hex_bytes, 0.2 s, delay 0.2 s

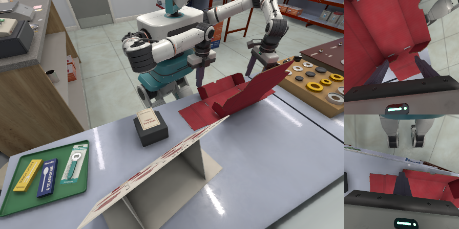R 122 516 699, 0 100 0, 88 0 48, 0. L 405 510 719, -1 100 7, -22 -7 97, 92. Base. Camera 603, -2 73 69, 100 3 0

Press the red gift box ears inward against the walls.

6E97FB855800800800FFF84783180881183D681461800800800
